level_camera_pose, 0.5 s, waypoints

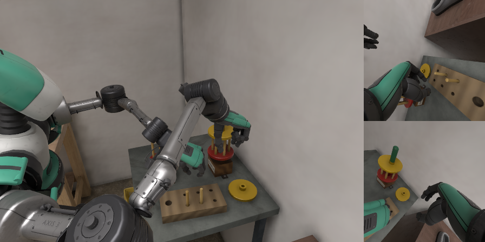R 120 385 548, 1 100 0, 84 -1 54, 41, tips 15 19 125, 23 74 126, 6 75 125, -10 40 66, -21 39 59. L 19 538 604, 10 94 32, -95 -1 32, 10, tips 15 -29 125, 15 -64 125, 7 -44 75, -10 -40 66, -21 -39 60. Base. Camera 687, -2 48 88, 100 4 0
R530596387501600500584499554041t500500500i500500500m500500500r500500500l500500500 L505635401510594532405499532010t500500500i500500500m500500500r500500500l500500500 B500500500

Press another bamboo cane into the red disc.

Rl500500499 L511641393518594529415500553010t500499500
